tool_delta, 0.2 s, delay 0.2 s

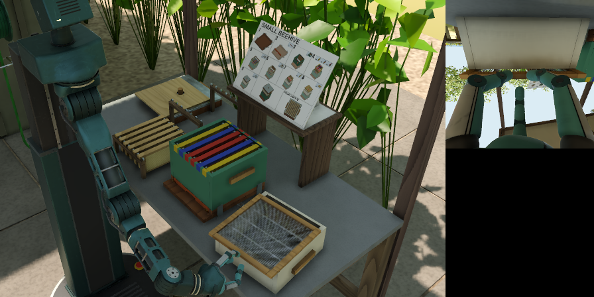R 50 1248 1058, 66 13 74, -60 -49 63, 30, tips 0 -23 152, 20 12 152, -20 11 153. Base. Camera 1360, 1 61 80, 100 -1 0

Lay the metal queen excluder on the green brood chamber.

R504498501500500500501t500500500i500500500m500500500 B500500500
